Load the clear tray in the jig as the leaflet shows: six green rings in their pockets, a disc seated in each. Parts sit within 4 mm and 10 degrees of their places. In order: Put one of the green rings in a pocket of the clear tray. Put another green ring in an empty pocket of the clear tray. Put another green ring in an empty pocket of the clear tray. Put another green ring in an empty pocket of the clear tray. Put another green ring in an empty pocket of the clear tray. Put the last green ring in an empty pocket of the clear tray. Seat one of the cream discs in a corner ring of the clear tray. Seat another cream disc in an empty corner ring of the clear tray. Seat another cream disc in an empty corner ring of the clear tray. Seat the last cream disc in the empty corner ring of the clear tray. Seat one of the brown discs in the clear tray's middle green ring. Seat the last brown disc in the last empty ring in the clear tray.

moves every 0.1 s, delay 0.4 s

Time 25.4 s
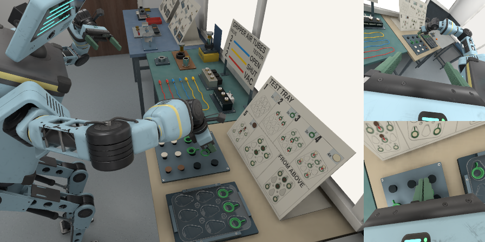C539 R529673413544589507517500401001e458604351 L424613506564535432441466427110e357654582

R498506447500499499500
R498509449500499499500
R499510453500499499500
R499510465500499500500
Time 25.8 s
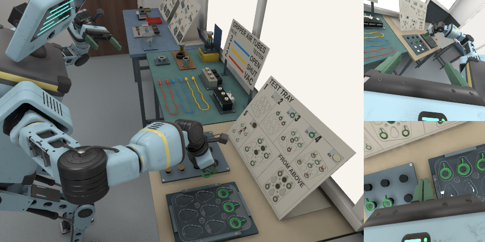C539 R528675386545589509519500402001e443612332 L424613506564535432441466427110e357654582

R499508479
R500504491
R500501497
hold
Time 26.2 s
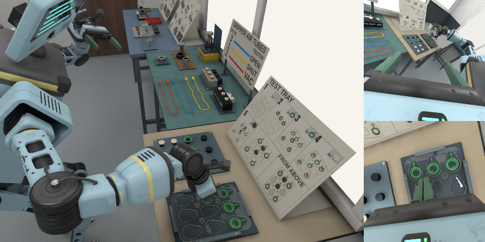C539 R527679365546588510520500402001e434619323 L424613506564535432441466427110e357654582

hold
R500505501
R500509502500499500500
R500507501
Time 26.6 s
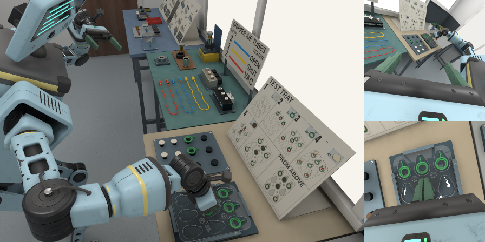C539 R527680361546588510521500402001e433620323 L424613506564535432441466427110e357654582

R500503500500500499514
R500501500500500499513
R500500500500500500500
hold
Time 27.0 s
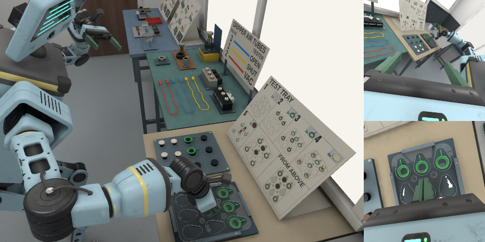C539 R527683361546588510521500402001e433620323 L424613506564535432441466427110e357654582

R500499501
R499494505
R498489512
R496485525499499501500
R494484538499498501516
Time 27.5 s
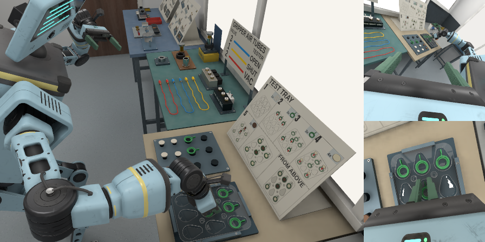C539 R527683361546588510521500402014e433620323 L424613506564535432441466427110e357654582

R492486547500498501500e516489512
R491489550500498501500e518488515
R491494551500497502500e521487519
R492495552500497501500
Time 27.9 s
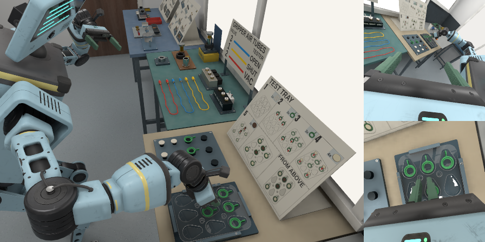C539 R526678369546588510522499403014e436617325 L424613506564535432441466427110e357654582

R491498552499498501500
R491499552499498501500
R491500552500497502500
R491501552500497502500
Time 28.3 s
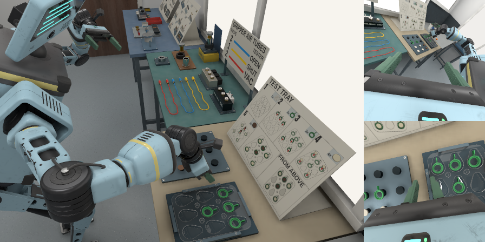C539 R523674389544589511525500403030e443613331 L424613506564535432441466427110e357653581

R492503552500498501500e521490536
R492505551500498501500e520494538
R492507550500497501500e518495539
R492508545500497501500e515497537
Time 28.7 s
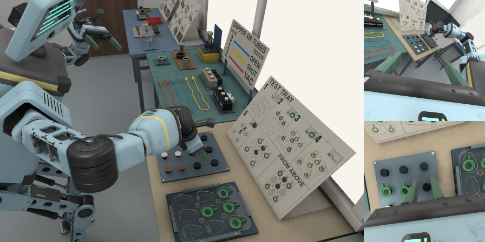C539 R519673414542590512529499404030e455604348 L424613506564535432441466427110e357653582

R494509533500498501500e511502528
R497508520500499501500
R499504509
hold
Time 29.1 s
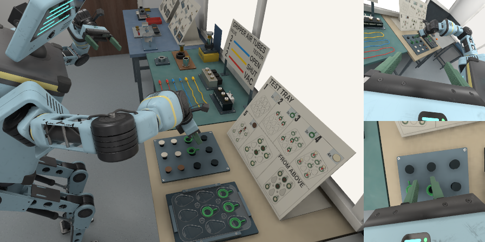C539 R516675434540591513532499405030e462602361 L424613506564536432441466427110e357653582

hold
R500506500
R501511500501500500487
R501509499
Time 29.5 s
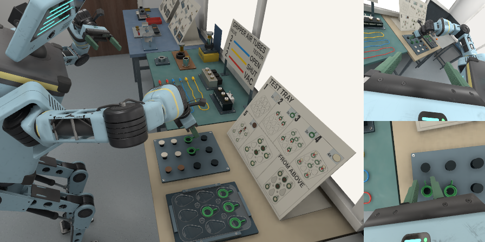C539 R514678444539591513534499406030e465602370 L424613506564535432441466427110e357653582

R501504499
hold
hold
R500500500500500500483
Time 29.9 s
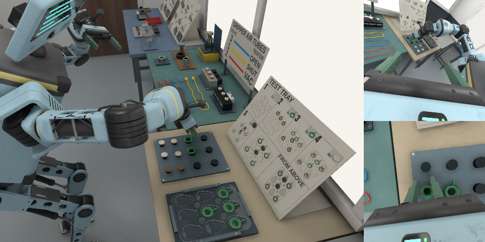C539 R514681444539591514534500406029e466604370 L424613506564535432441466427110e357653582

hold
hold
hold
R500499499
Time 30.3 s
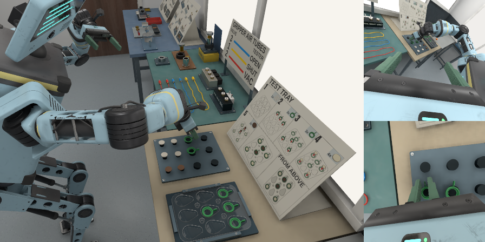C539 R514682444539591514534500406017e466604370 L424613506564535432441466427110e357653582

R500494495
R499489489
R497485474500501500500
R496485460500502500500
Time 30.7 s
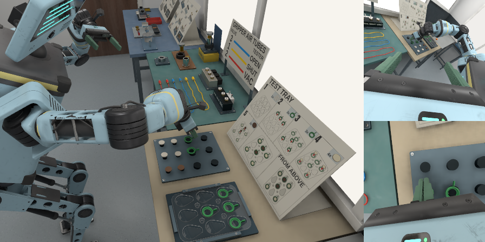C539 R514682444539591514534500406002e466604370 L424613506564535432441466427110e357653582

R496488451500502499500
R496493448500502499500e476510452
R496497447500503500500
R496499446500503500500
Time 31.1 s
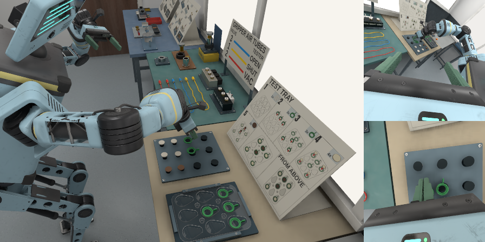C539 R513676433539591514533500405002e461602359 L424613507564535432441466427110e357654582

R495501446500503499500
R495503446500503499500
R496504447500503499500
R496506447499503500500
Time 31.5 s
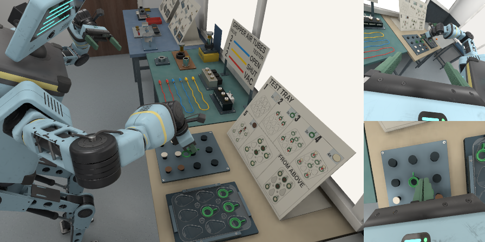C539 R511674410541591513529500404002e450607339 L424613506564535432441466427110e357654582

R496509449500503500500
R496511453500503499500
R497511466
R498509479500502500500
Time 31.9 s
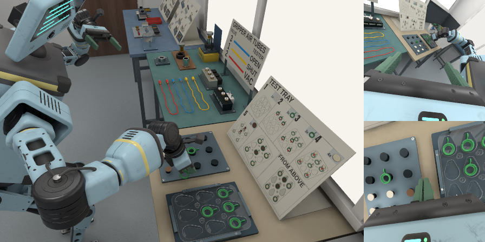C539 R509675389542590511525500403002e438615327 L424613506564535432441466427110e357654582

R500505491
hold
R500500500499500500500
hold
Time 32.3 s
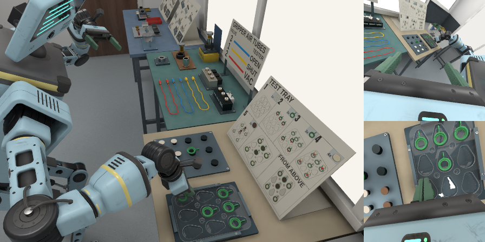C539 R507680372543590510522500403002e425627318 L424613506564535432441466427110e357654582

hold
R500504501
R499507501
R499506500
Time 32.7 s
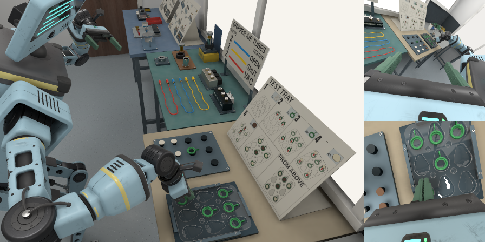C539 R507680371543590509521500402002e423628318 L424613506564535432441466427110e357653582

R499503500500500500514
R500501500500500500513
hold
hold
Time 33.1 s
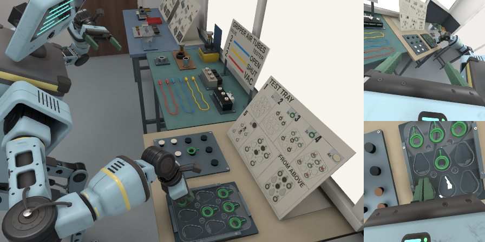C539 R507682371543590509521500402002e423628318 L424613506564535432441466427110e357653582

R500499501
R500494504
R501488509
R504483522500501500500
R506481535500502500516
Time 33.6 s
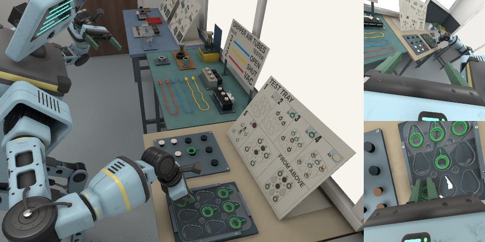C539 R507683371543590509521500402015e423628318 L424613506564535432441466427110e357653582

R508485543499503501500
R508490547500503501500e537471527
R508495549500503501500e537474533
R508498549500503501500
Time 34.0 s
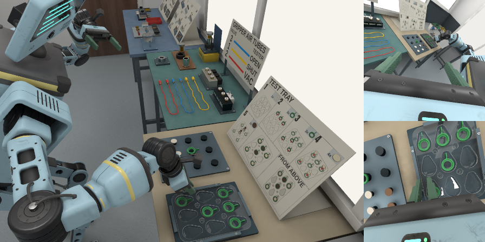C539 R508676380543590509520500402016e430622321 L424613506564535432441466427110e357653582

R509499549500503500500
R508503548500503500500
R508507546500503500500
R508509543501503501500
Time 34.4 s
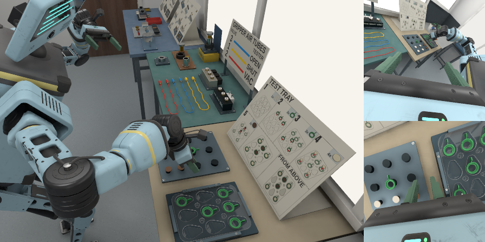C539 R512673401542590506515499401031e447609335 L424613506564536432441466427110e357654582

R505510531501502501500
R503509518500502500500
R501505507
hold
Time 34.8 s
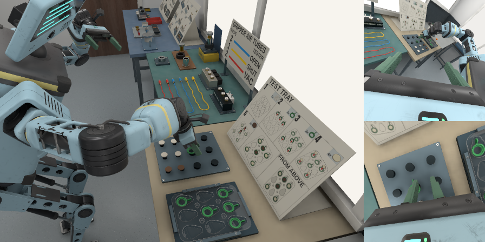C539 R516676421542591504510499401031e459602354 L424613506564536432441466427110e357653582

hold
R500500500
R500501500
R501506500e501505499
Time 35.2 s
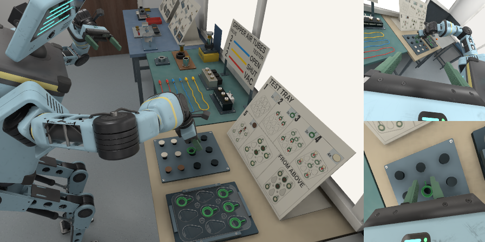C539 R517678426542591503508499400031e461602359 L424613506564535432441466427110e357653582

R501511500500500500487e502509499
R501509500e501504500
R500504500e500500500
hold
R500500500
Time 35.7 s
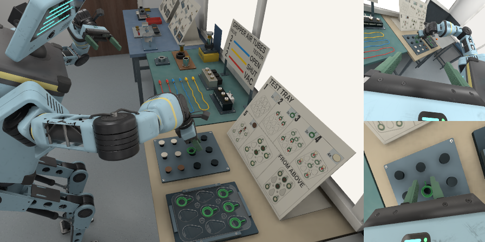C539 R517679426542591503508499400031e462603359 L424613506564535432441466427110e357653582

R500501500500500501483
hold
hold
hold
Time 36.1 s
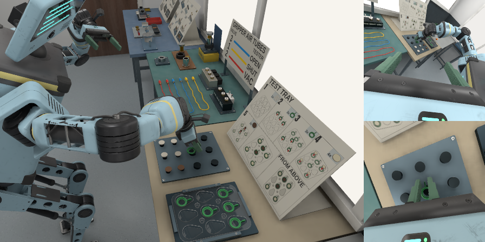C539 R517682426542591503508499400018e462604360 L424613506564535432441466427110e357653582

R500499499
R500494495
R500489489
R499486475500499499500
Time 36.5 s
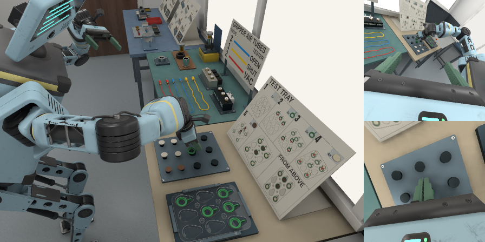C539 R517682426541591503508500400002e462604360 L424613506564535432441466427110e357653582

R498486461500498499500
R498488453501498500500
R498492450500498500500
R498496449500498499500
